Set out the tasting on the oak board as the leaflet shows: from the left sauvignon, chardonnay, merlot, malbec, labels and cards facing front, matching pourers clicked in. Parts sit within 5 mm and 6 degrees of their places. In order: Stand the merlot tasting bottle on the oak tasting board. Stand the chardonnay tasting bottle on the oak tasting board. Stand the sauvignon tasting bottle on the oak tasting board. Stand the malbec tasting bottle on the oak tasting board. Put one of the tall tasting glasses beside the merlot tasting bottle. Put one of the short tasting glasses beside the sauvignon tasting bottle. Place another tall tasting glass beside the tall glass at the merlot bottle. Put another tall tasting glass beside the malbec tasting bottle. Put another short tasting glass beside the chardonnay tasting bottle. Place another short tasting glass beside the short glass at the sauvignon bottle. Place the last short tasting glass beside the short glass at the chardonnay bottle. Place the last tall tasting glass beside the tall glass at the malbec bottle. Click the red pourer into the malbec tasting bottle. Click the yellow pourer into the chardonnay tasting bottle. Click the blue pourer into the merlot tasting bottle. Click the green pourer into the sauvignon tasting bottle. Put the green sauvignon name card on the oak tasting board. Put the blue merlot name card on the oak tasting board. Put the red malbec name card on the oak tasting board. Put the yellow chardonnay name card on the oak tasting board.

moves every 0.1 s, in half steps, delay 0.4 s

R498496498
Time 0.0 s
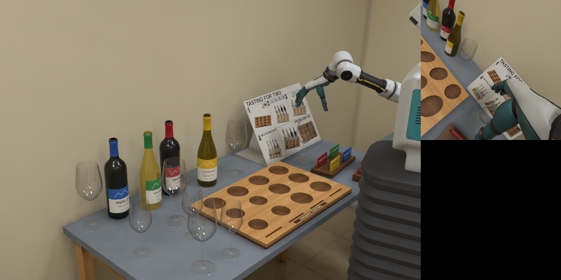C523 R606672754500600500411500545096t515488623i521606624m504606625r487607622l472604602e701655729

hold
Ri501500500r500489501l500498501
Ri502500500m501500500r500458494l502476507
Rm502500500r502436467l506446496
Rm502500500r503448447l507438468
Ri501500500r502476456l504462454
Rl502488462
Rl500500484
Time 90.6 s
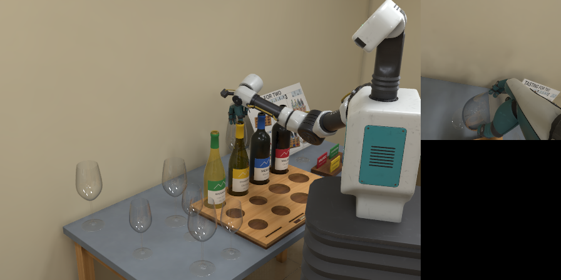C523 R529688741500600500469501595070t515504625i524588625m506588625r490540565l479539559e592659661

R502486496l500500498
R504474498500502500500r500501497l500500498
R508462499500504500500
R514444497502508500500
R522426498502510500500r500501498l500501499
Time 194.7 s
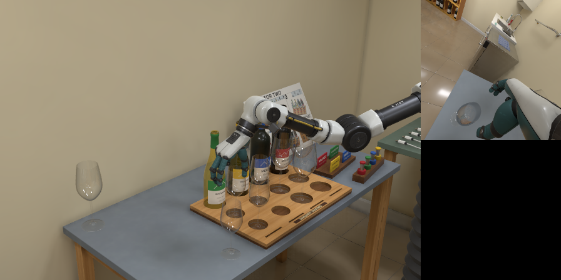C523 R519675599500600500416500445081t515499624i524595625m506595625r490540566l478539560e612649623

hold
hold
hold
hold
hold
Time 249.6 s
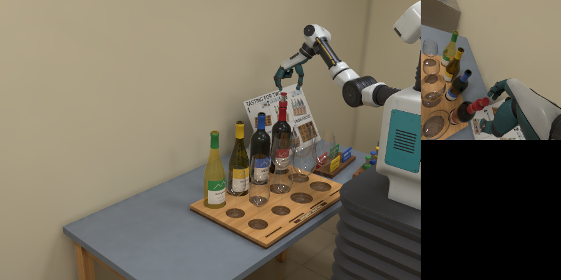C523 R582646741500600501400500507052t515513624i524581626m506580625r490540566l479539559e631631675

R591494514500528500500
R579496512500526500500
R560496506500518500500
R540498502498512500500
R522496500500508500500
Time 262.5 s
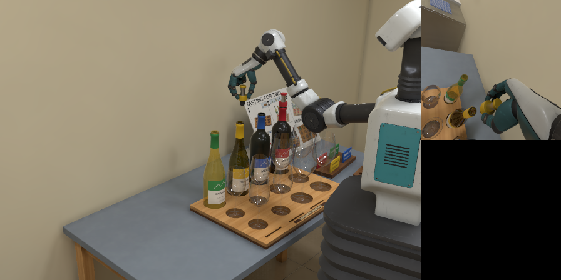C523 R530641694500600500400500501024t516525624i525564625m507565625r490543556l478542551e594644652

hold
hold
hold
hold
hold
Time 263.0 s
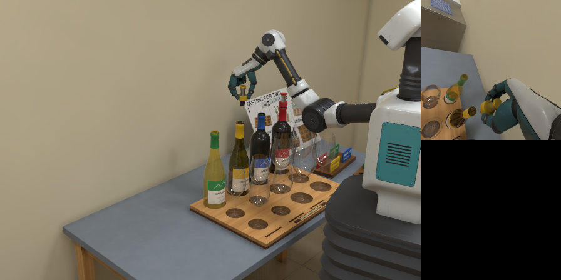C523 R530641695500600499400500501024t516525624i525564625m507565625r490543556l478542551e593644651

hold
R499500494
R495508493
R495522493
R497536494
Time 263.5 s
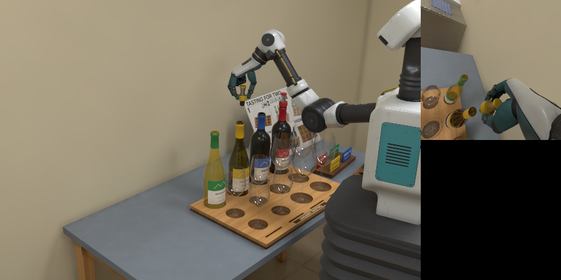C523 R530641695500600500400500501024t516525624i525564625m507565625r490543556l478542551e593644651

R498542496
R500540496
R500530496
R500518496
R500506496
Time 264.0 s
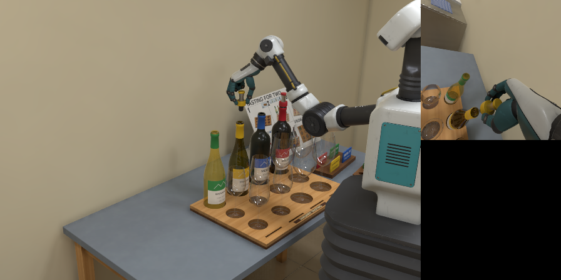C523 R529647694500600500400500501024t516525624i525564625m507565625r490543556l478542551e594647650

hold
hold
hold
hold
R500498496
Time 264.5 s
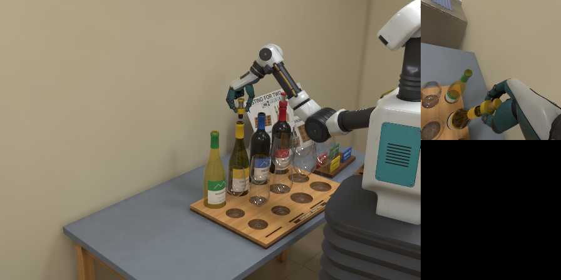C523 R529654694500600500400500501024t516525624i525564625m507565625r490543556l478542551e596652649

R500502496
R500510496
R500514496
R500518496
R500520496
R500520496
R500518496
R500512496
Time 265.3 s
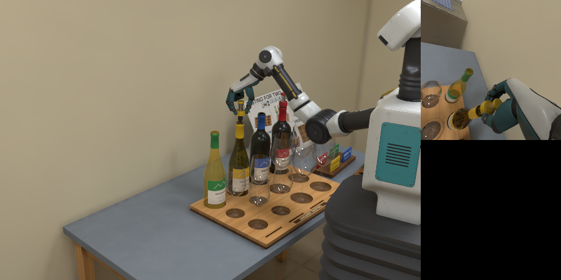C523 R529656694500600500400500501024t516525624i525564625m507565625r490543556l478542551e596653649

R502506496
R500500496
R500498496
hold
hold
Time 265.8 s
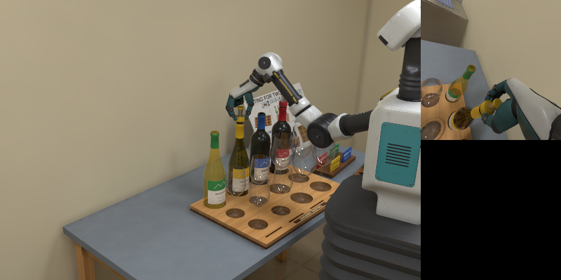C523 R529661694500600500400500501024t516525624i525564625m507565625r490543556l478542551e598656648

R502502496500498500500
R502510496
R502514496500498500500
R500518496
R500520496
hold
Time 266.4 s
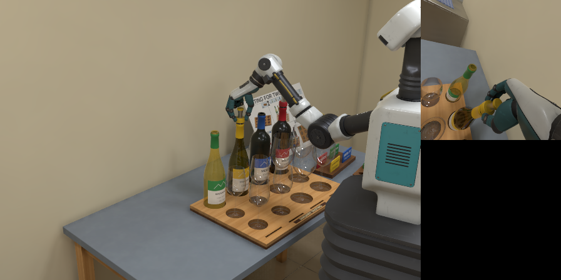C523 R529662694500600500400500500024t516526624i525564625m507565625r490543556l478542551e598657648

R502512496
R502502498
R500494498
R500490496
R502488496
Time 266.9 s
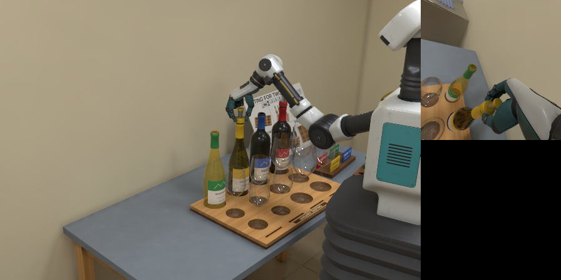C523 R529662694499600501400499500024t516525624i525564625m507565625r490543556l478542551e598657648

hold
hold
R500496496
hold
hold
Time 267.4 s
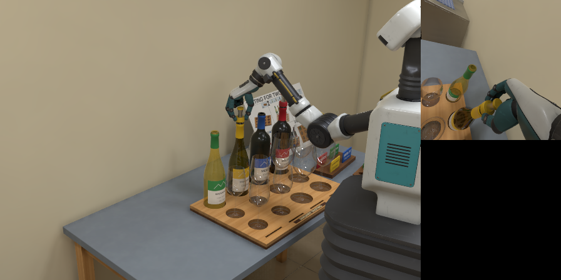C523 R529661694500600500400500499024t516525624i525564625m507565625r490543556l478542551e598656648

hold
R500506496
R500516496
R502520496
R502522496
hold
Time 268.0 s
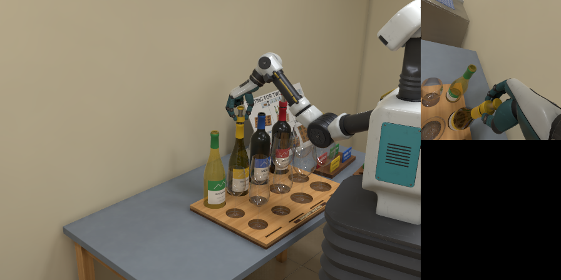C523 R529661694500600500400500499024t516525624i525564625m507565625r490543556l478542551e598656648

hold
R500510496t503538484m498481492
R500500496
R500492496
R502486498
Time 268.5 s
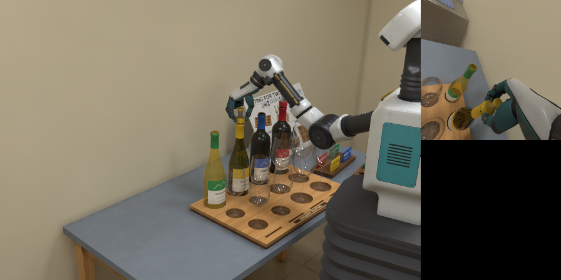C523 R529663694499600501400499500024t516525624i525564625m507565625r490543556l478542551e599657648

R502484496
hold
hold
Rt502520494i498489497m501490496
Rt501500500i500500501m500499500
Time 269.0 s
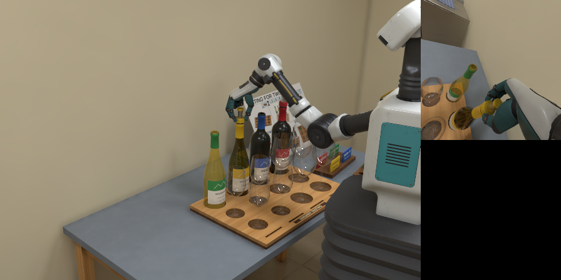C523 R529662694500600499400500499024t515526624i525564625m505565625r490543556l478542551e598656648

Rt500498500i500502500m500502500
Rt500497500i500504500m499504500
Rt500491499i500511499m500510499r500499502l500499501
R500502498t500488500i499516499m501516499r500497503l500499504
Rt500491501i499512500m501511500r500498506l500499503
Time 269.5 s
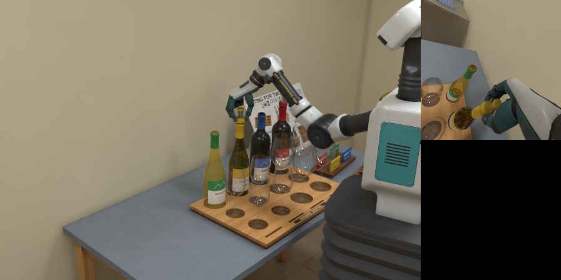C523 R529661694500600500400500499026t515524624i525565626m505566626r490543556l478542551e598657648

Rt500496501m501505500r500499504l501499505
hold
Rr500500502l500500503
R502492496r500500502l500500502
R502482496r500500502
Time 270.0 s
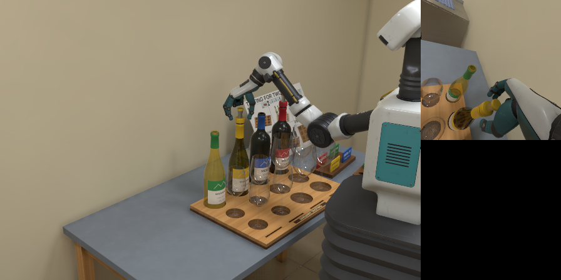C523 R529661694500600500400500499053t515512624i524581625m505581625r490540560l478540554e598656648

R502464498r500500502
R502446498r500500502l501500501
R514436505500502500500r500500502
R532438519500506500500l500499501
R555448536500510500500
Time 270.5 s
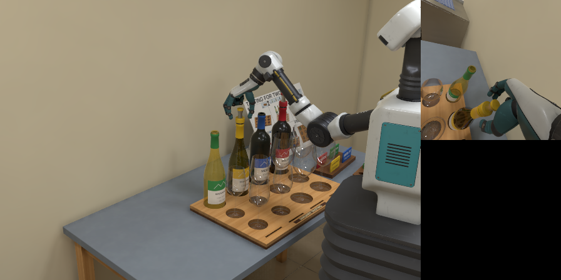C523 R529659694500600500400500499053t515513624i524581626m506581625r490540564l478540558e598655648

R573458550500514500500
R584470557500516500500
R588480562500518500500
R583486555502518500500l501500500
R571490548502514500500
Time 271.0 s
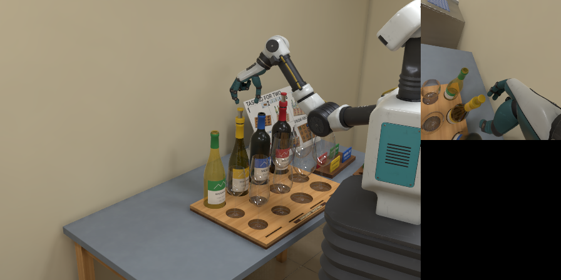C523 R537646699500600500400500504053t515513624i524581626m506581625r490540566l478539560e599648653

R555494534500510500500
R536494522500508500500
R519496510
hold
R502498498
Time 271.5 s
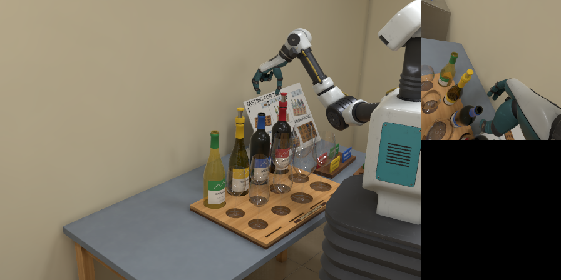C523 R557642714500600500402500518053t515513624i524581626m506581625r490540566l479539560e616646663

hold
hold
B500500499
B500496492
B500489479
B499481465
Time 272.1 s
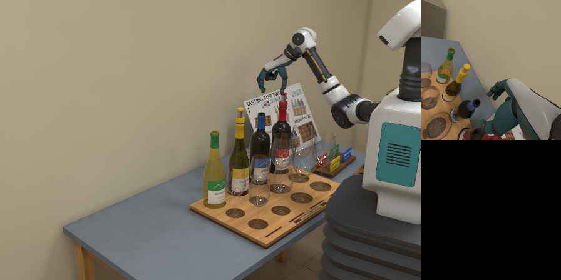C523 R560642716500600500402500521053t515513624i524581626m506581625r490540566l479539560e621645665

B499473451
B499467440
B498464434
B497462430
B497461428
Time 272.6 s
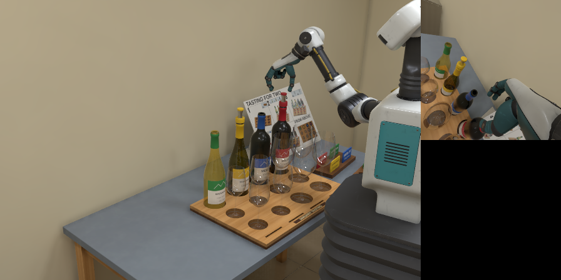C523 R572642723500600500404500527053t515513624i524581626m506581625r490540566l479539560e630645669

B498463431
B498467437
B498472447
B499478459
B500485471
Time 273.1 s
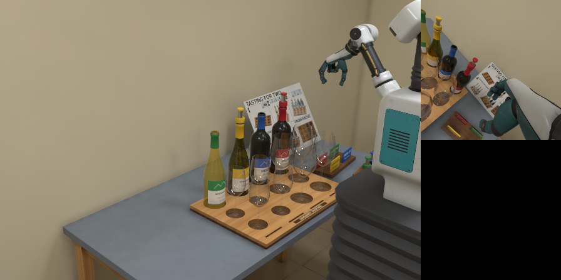C523 R630642747500600500413500550053t515513624i524581626m506581625r490540566l479539560e672645679

B500493487
hold
hold
hold
hold
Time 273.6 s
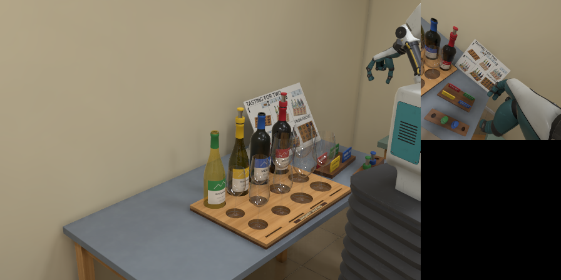C523 R674642753499600500424499565053t515513624i524581626m506581625r490540566l479539560e702646680

hold
hold
hold
hold
R500504496
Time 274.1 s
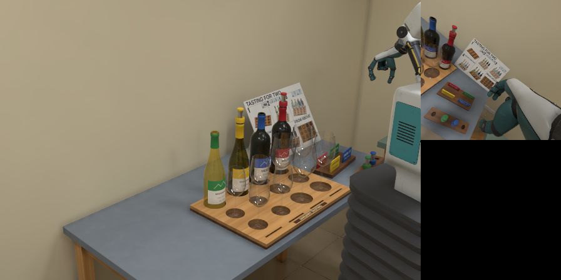C523 R674642753500600500424500565053t515513624i524581626m506581625r490540566l479539560e703645680

R505516494
R507538495
R507556495
R504580496
R502594496
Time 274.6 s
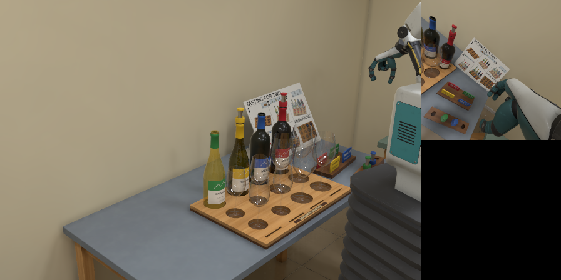C523 R674643754500600500424500565053t515513624i524581626m506581625r490540566l479539560e703646680

R500602496
R500604496
R500602496
R500602496
R500604496
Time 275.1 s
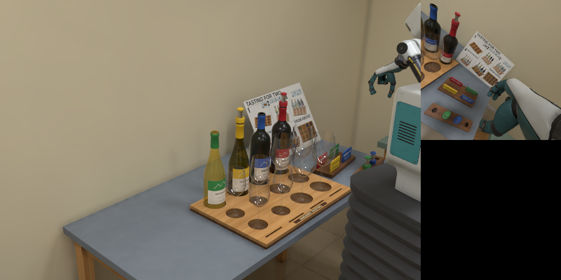C523 R676659753500600500424500565053t515513624i524581626m506581625r490540566l479539560e710654674

R500602496
R498604496
R498598498
R498588498
R500570498
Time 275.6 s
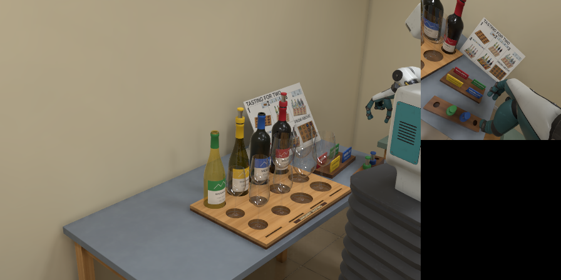C523 R676687753500600500424500565053t515513624i524581626m506581625r490540566l479539560e714664666

R500548496
R500530496
hold
R498502498
R498496498
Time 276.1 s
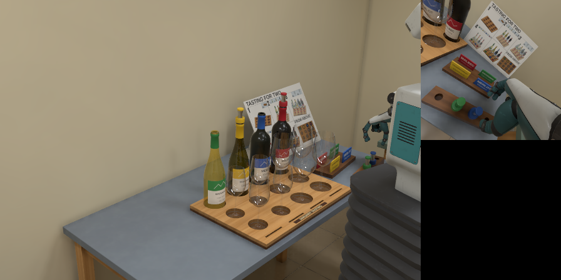C523 R676711753500600500424500565053t515513624i524581626m506581625r490540566l479539560e710671661

hold
hold
hold
R500506498
R498518498
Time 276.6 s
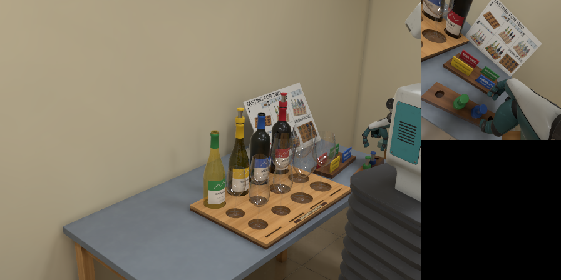C523 R676716753500600500424500565053t515513624i524581626m506581625r490540566l479539560e709672660

R496540498
R498556498
R498558498
R498546498
R498530498
R498518496
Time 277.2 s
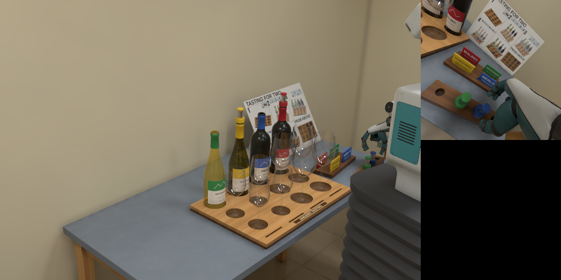C523 R676722753500600500424500565053t515513624i524581626m506581625r490540566l479539560e707673660

hold
hold
hold
hold
hold
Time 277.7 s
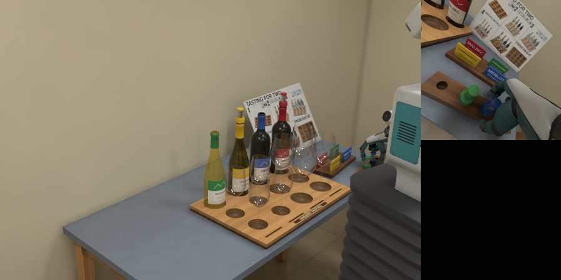C523 R676732753500600500424500565053t515513624i524581626m506581625r490540566l479539560e703674660

Rt500505500i499495500m501495500
hold
Rt500505500i500495500m500495500
Rt500504500i500494500m500495500
Rt500504500i500494500m500495500
Rt500504500i500494500m500495500
Rt500504500i500494500m500495500
Rt499504500i500494500m500495500
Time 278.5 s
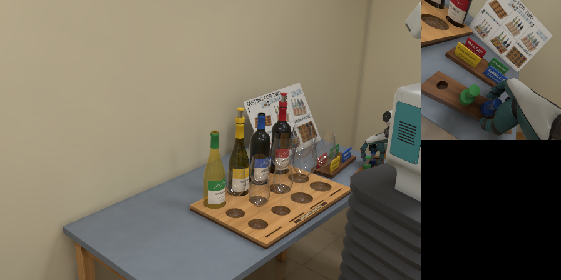C523 R676732753500600500424500565044t515517625i523576626m507576625r490540566l479539560e703675660

Rt499505500i500494500m500495500
Rt500505500i500494500m500495500
Rt501507499i500496499m500497499
Rt502523493i498489496m499491496r500500498l500500498
Rt504537485i497483493m499484492r500500497
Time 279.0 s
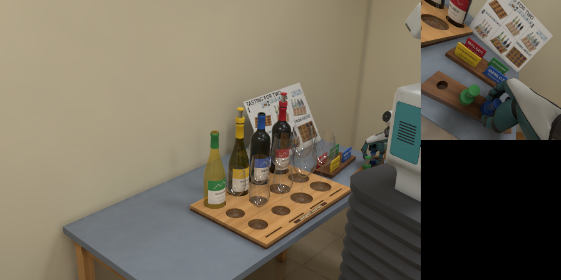C523 R676732753500600500424500565030t515522625i524567626m506568625r490540566l479539560e703675660

Rt505540482i497480492m499482491l501500497
Rt505539483i497478492m499480492r500500497
Rm499480491r500500497l501501497
R500492498t504538483
R498486498r500500497l500500498
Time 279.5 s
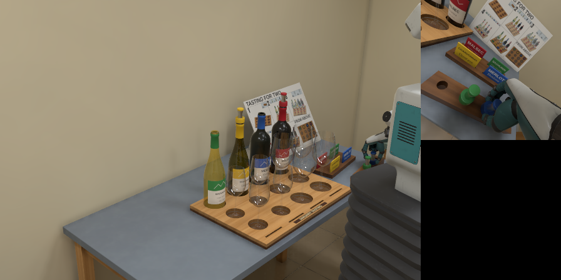C523 R676732753500600500424500565024t515526624i524564625m506566625r490540564l479539558e703675660

R496476496l500500498
R494466495r500501497l500500498
R490452495500498500500
R485434492500496500500r500501498l500501498
R477416492500494500500
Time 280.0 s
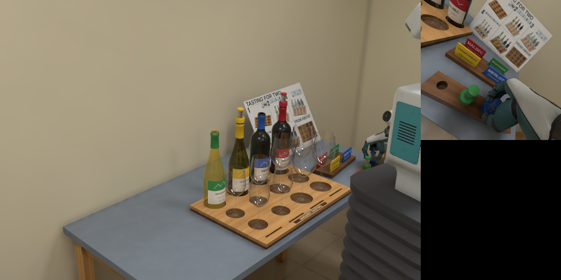C523 R676731753500600500424500565023t515526624i524564626m504566625r490540560l479540555e703674660

R471404489500494500500
R465396490500494500500i496478491r499501499l500501499
R463396488500494500500
R463398488500492500500
R461398488498492500500
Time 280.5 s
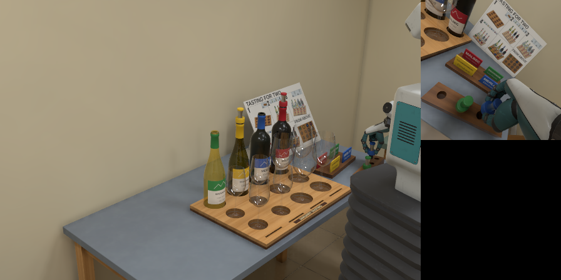C523 R673718752500600500423500564023t515526624i524564626m504566625r491541557l479540552e706674660

R459396488498492500500
R459398488500492500500
R461398488500492500500
R459398488500492500500
R459398486500492500500
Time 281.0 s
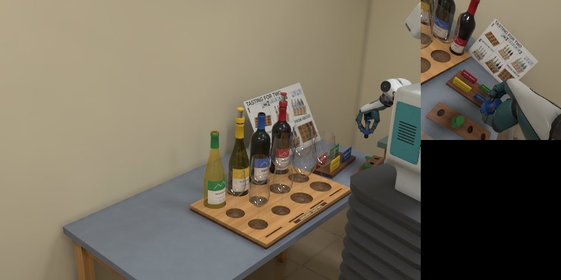C523 R664693750500600500419500559023t515526624i524564626m504566625r490542556l478541551e704670664

R459398486500492500500
R459400488500492500500
R459402488500492500500t503538483r500501499
R463412488500492500500
R471424489500494500500
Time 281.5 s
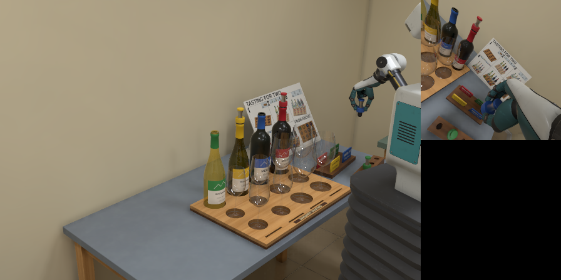C523 R654668748500600501415500553023t515526624i524564626m504566625r490542556l478541551e693662672

R479442492500496500500
R487462493
R491478493500498500500
hold
hold
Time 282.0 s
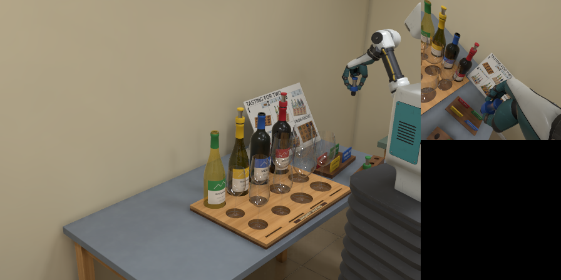C523 R644646745500600501412500547023t515526624i524564626m504566625r490543556l478541551e680650679

hold
B501503502
B503513509
B507526518
B510538527
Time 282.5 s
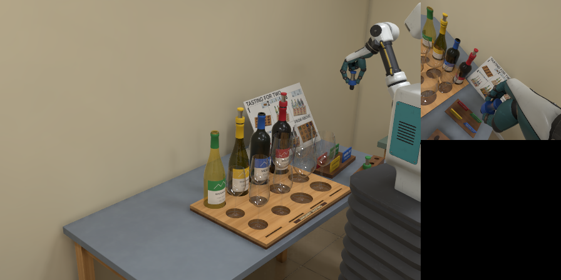C523 R642641745500600500411500546023t515526624i524564626m504566625r490543556l478541551e677647680

B512549535
B513555539
B514558541
B514557540
B513553538
